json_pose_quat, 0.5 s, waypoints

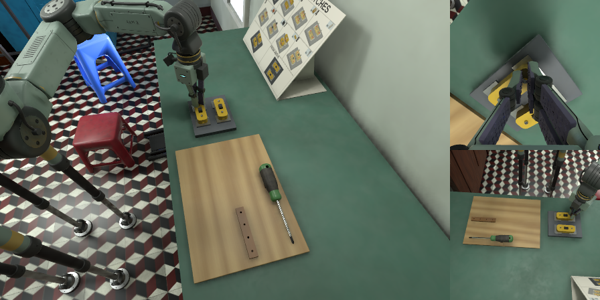R 612 207 55, 1 0 -100, 54 84 0, 7. Camera 651 -358 552, 5 58 -81, 99 -11 -2
{"arm": {"position": [0.612, 0.207, 0.055], "rotation": [0.004, 0.282, 0.959, -0.001], "gripper": 0.007}}

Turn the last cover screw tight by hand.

{"arm": {"position": [0.617, 0.210, 0.054], "rotation": [0.007, 0.687, 0.727, 0.000], "gripper": 0.016}}
